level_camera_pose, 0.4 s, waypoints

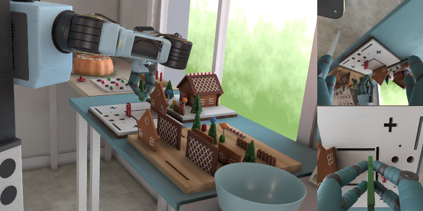R -43 406 1508, 0 100 -1, -88 0 -47, 2, tips 19 -8 131, 19 10 131, -19 9 130, -19 -9 130. L -388 296 1638, 51 85 -14, 30 -3 95, 112, tips 19 66 131, 19 -66 131, -19 -66 131, -19 66 131. Base. Camera 1352, 2 29 96, 100 -6 0
R489601627500600499412500453002t500500500i500500500m500500500r500500500 L403574660551585486530497595112t500500500i500500500m500500500r500500500 B500500500

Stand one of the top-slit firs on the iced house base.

R465604651500600500412500453000t500509496i500487494m500489494r500510496
